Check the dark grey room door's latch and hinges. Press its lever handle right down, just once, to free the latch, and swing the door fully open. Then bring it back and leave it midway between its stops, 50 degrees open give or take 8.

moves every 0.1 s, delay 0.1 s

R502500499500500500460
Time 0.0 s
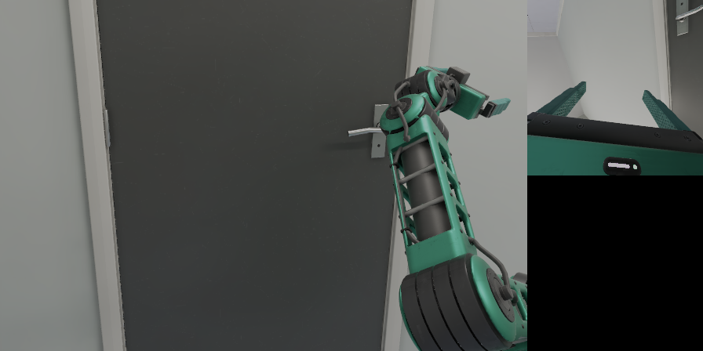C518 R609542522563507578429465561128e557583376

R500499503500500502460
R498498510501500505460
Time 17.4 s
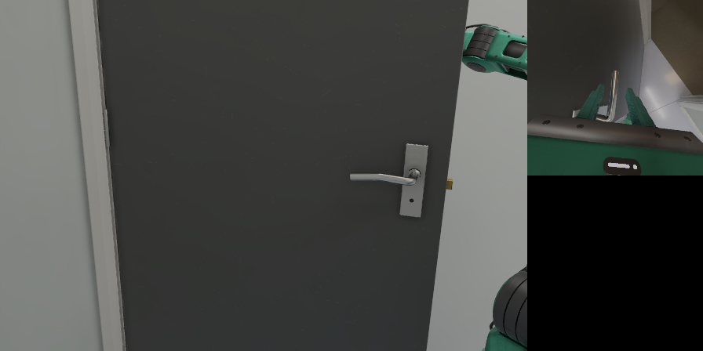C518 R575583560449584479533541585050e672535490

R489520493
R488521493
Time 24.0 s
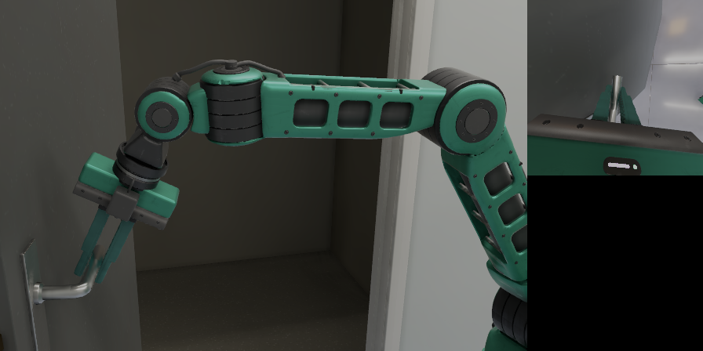C518 R436596420454589508589545510018e570535429

R542498512501495499500
R549498515501495499500
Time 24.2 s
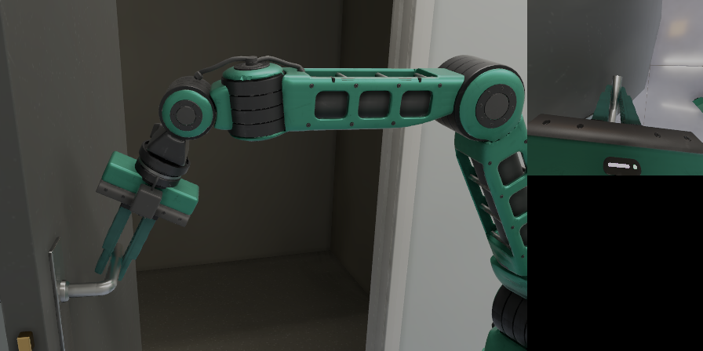C518 R443596422454589507588545515018e577531432

R551498518501495500500
R551498520501494500500
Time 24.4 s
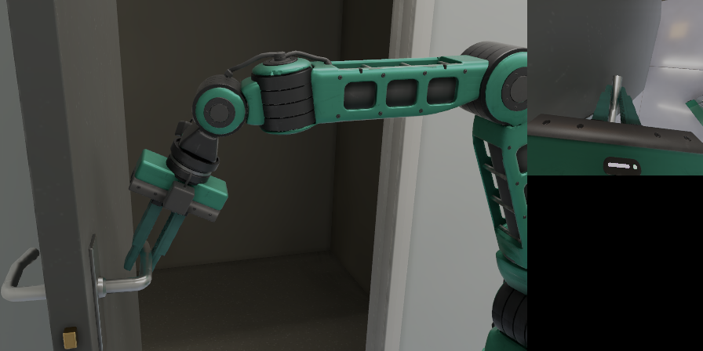C518 R453596425454589505587545520018e587526436

R550498521501494499500
R549498523501495499500
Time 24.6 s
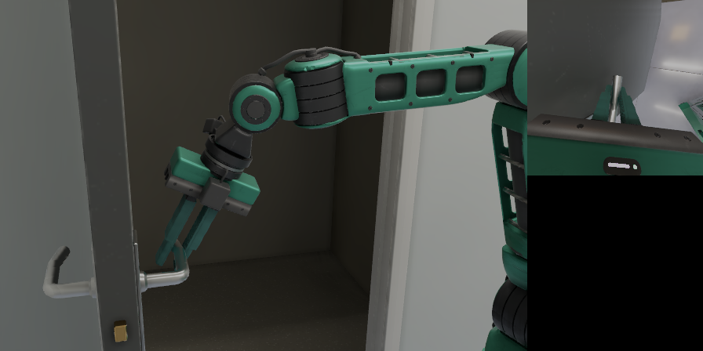C518 R464596430453588503586545526018e598522442

R548498524501495499500
R547498525501495500500
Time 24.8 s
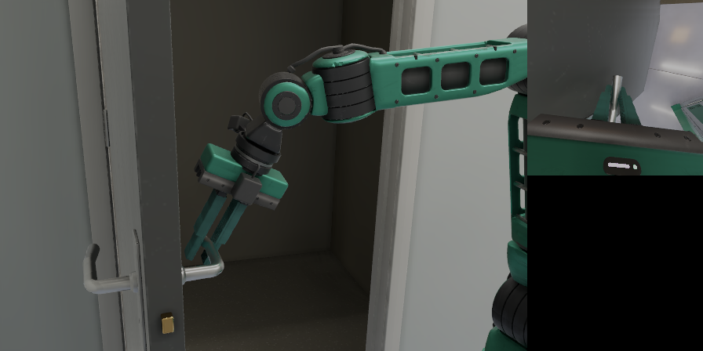C518 R475596435453588501584544531018e609520447

R545498526501495500500
R545498528502495500500
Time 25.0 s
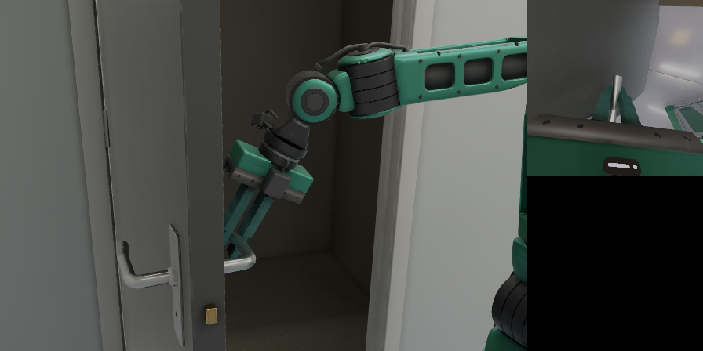C518 R484596440453588499582544536018e619519451

R545498530502495500500
R543498531501495500500e529502515
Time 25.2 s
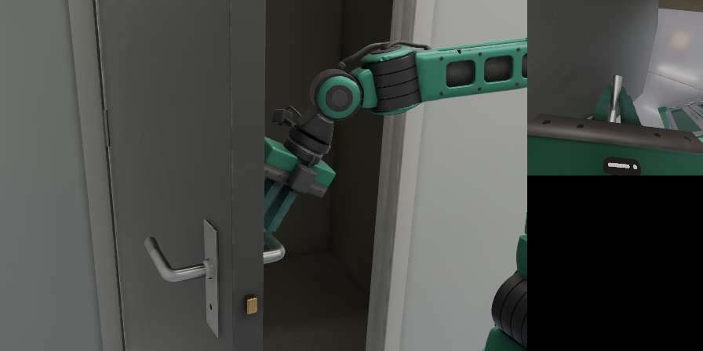C518 R494596446453588498580544541018e629518455

R541498532501495500500e527504515
R541498534502495500500
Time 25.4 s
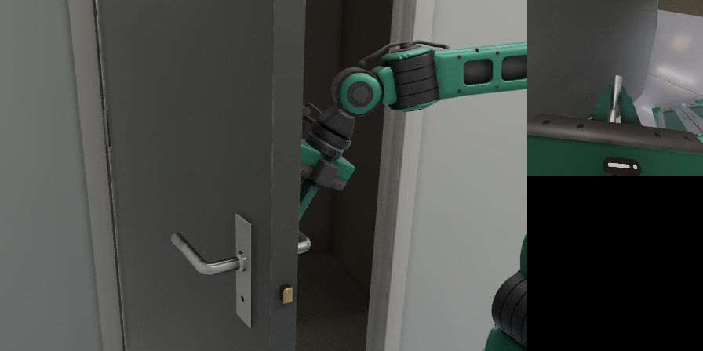C518 R503596453453588496577544546018e639519459

R540498535502495501500
R538498536502495501500
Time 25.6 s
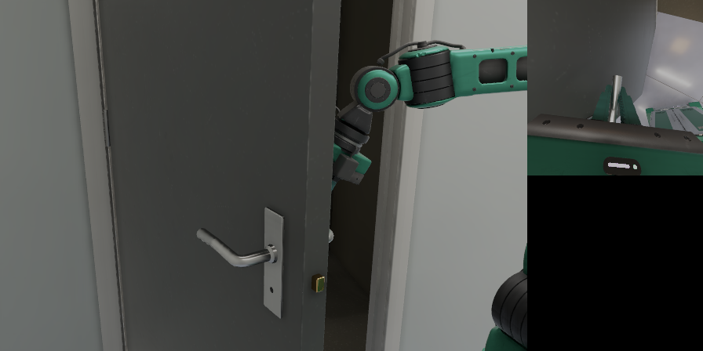C518 R512596460453588494574543552018e648521463

R536499536502495501500
R535499538502495501500
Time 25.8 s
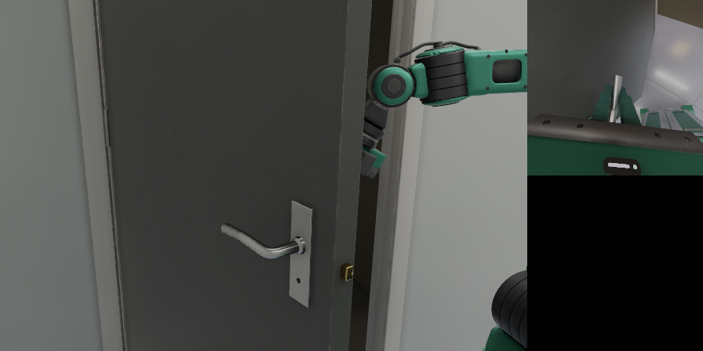C518 R520596468453588493571543556018e657523464

R534499539501496501500
R533499540502496501500e508503502
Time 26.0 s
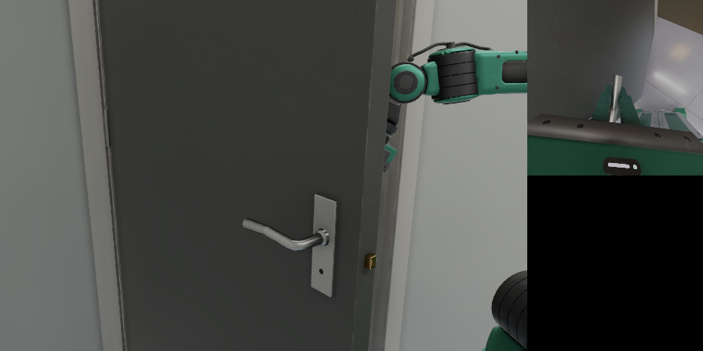C518 R528596476452588491567543561018e664526465

R531499541502496501500
R530499542502495501500
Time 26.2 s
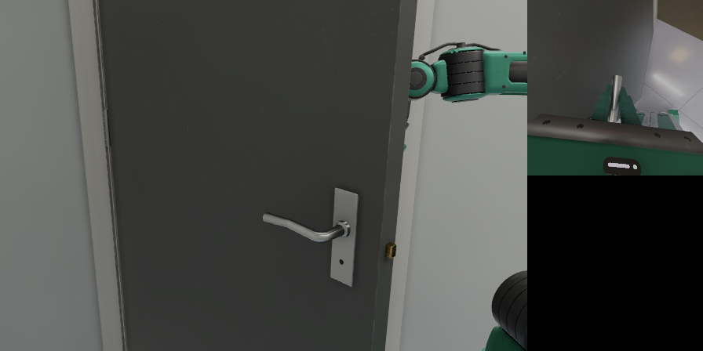C518 R535596485452587490564542565018e670528465

R528499542502496502500
R523499538501497502500
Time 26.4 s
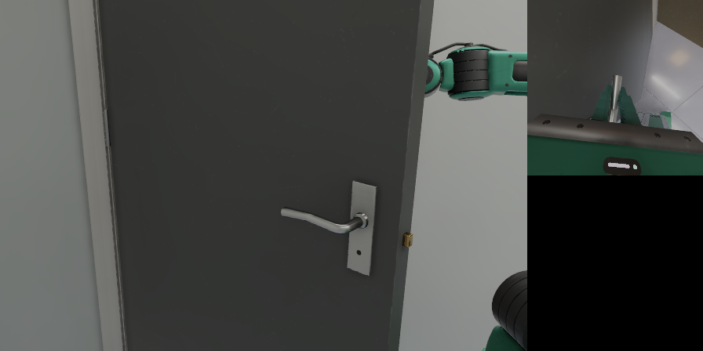C518 R541596494452587488559542568018e673529464

R520499534501497501500
R516499528501498501500
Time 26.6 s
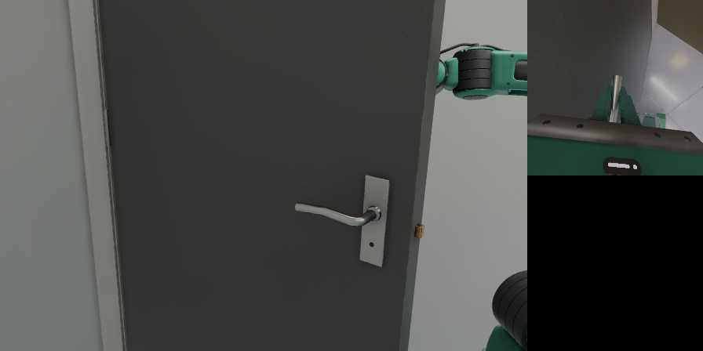C518 R546596502452586486556543571018e675530464

R512499522502499501500
R508499515
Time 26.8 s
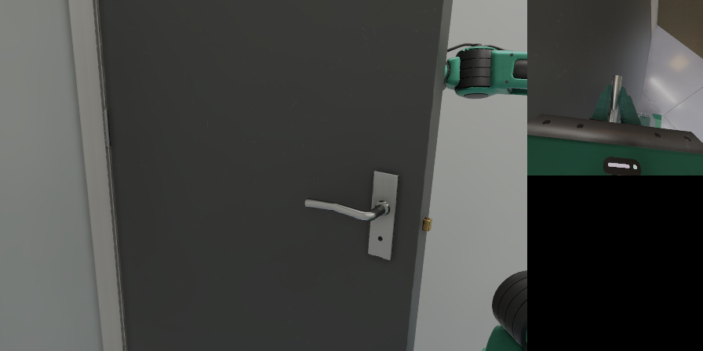C518 R549596508452586485553542574018e675530464

R505499508500502500532
R502499503500502500500
